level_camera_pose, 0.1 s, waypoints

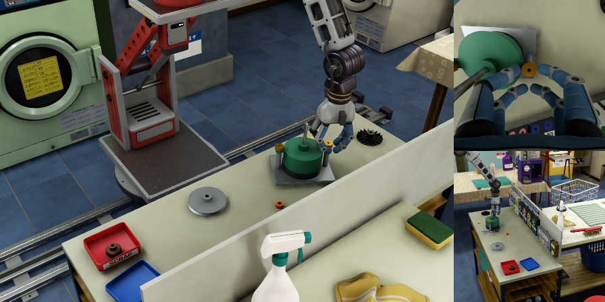R 285 814 1074, 0 100 0, 99 0 15, 27, tips 18 -21 147, 18 22 146, -18 8 143, -18 -10 143. Base. Camera 911, 0 61 79, 100 0 0
R571703519500600500599500515027t500500500i500500500m500500500r500500500 B500500500

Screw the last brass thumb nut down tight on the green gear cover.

R572703519500600500591500541032t500498500i500502500m500504501r500496501
